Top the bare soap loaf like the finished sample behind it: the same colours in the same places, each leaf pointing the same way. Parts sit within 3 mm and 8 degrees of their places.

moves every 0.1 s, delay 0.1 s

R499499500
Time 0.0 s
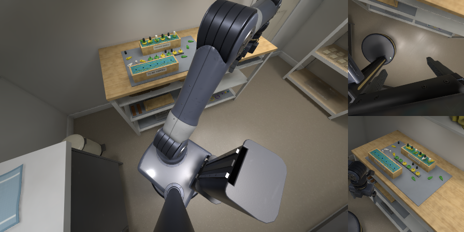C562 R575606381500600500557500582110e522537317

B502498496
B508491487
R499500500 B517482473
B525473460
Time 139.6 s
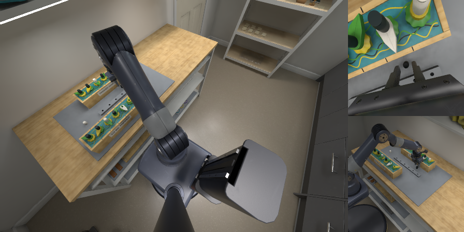C562 R398660399487598513567499574033e450556336

hold
R501500499
hold
hold
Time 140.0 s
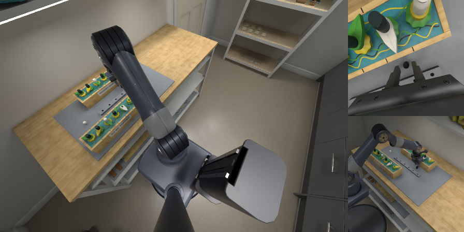C562 R398660398487598513567499574033e450556336

R502499499
hold
R501499499
hold
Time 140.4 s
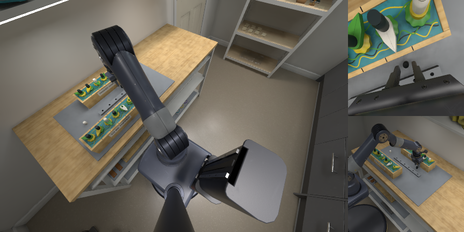C562 R398660398487598513567499574033e450556336

hold
R501511499
R501522499
R501520499
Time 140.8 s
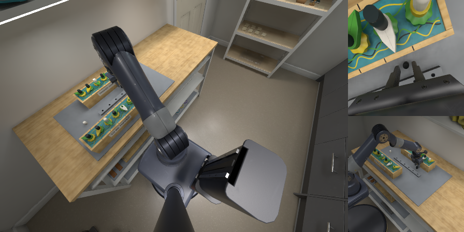C562 R398663398487598513567499574033e450556336

R500509500500500501481
hold
hold
hold
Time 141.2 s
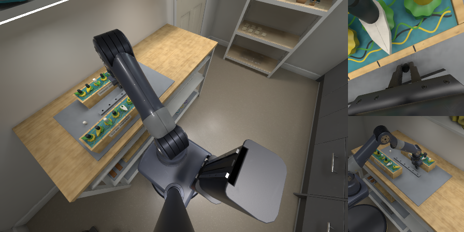C562 R398668398486598513567500574018e448559338

hold
hold
R501498499500500500494
R501491499
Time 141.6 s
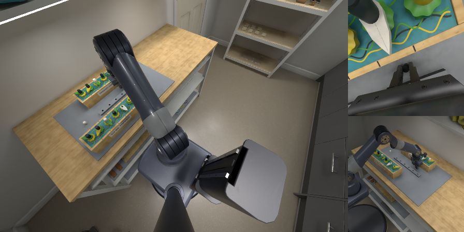C562 R398667398486598513567500574018e448559338

R502483497
R506474485500499500500
R511468469500498500500
R516466457500497500500
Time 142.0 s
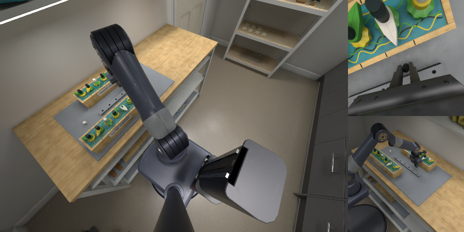C562 R401657392486598513566500575018e452550331

R518469451500497499500
R519472448499496499500
R519474447499496500500
R520476445499496500500
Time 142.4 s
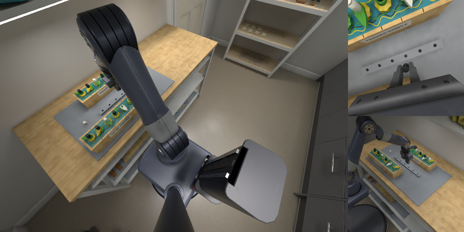C562 R407646373486598512562500578018e459539319

R520479445499496500500
R519482447500496500500
R518487451500497500500
R514496462
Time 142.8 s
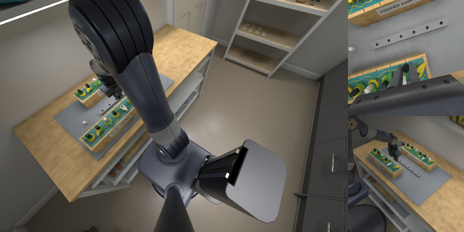C562 R416638350484598512558499582018e472528301

R510503473499499499500
R505504487
hold
hold
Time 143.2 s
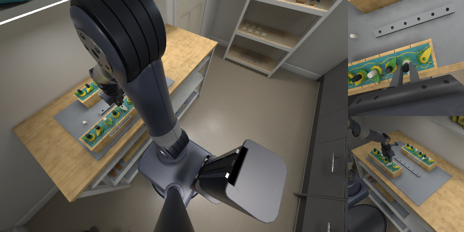C562 R419638341485598511557499582018e478526294

hold
hold
hold
R500500501
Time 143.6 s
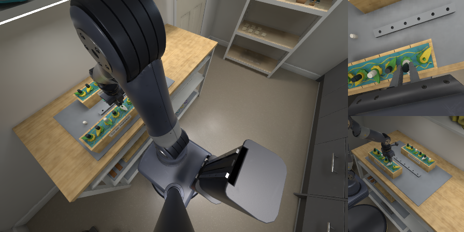C562 R419638341485598511557499582018e477526294

hold
hold
hold
hold
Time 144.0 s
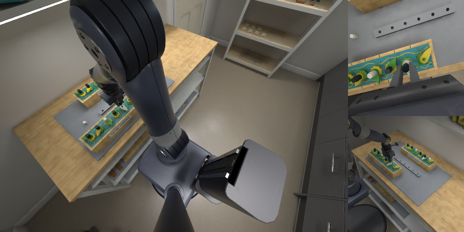C562 R419638341485598511557499582018e477526294

hold
hold
R501504499
R501509499
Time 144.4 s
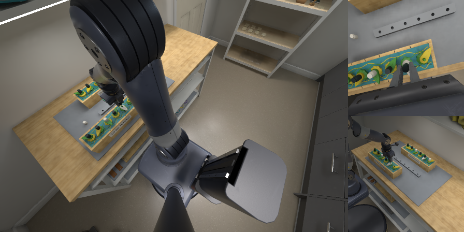C562 R419639341485598511557499582018e477526294

R501511500
R501509500
R501508500
R501507500
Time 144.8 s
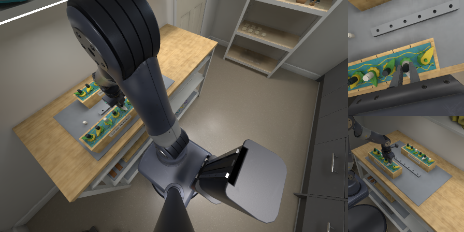C562 R419643341485598511557499582018e475527296

R500504500
hold
R501500500
hold
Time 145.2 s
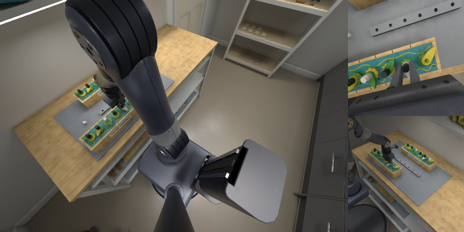C562 R419645341485598511557499582018e474527297

hold
hold
R501500500500500501511
hold
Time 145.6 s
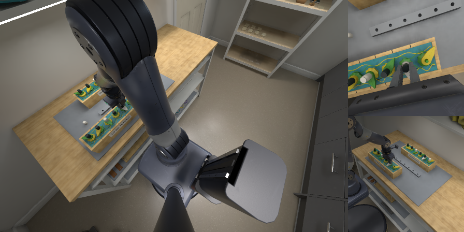C562 R419645341485598511557500582018e474527297

R500499500500500500500
R500499500
R500494500
R501483500
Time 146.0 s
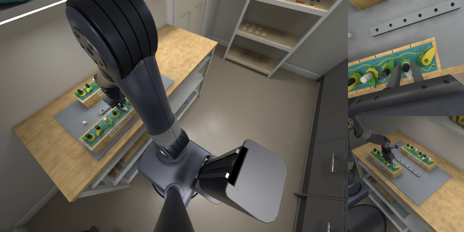C562 R419644341485598511557500582029e474527297

R495470498
R485462496499500499500
R470470492498499497504
R454488488497499496500
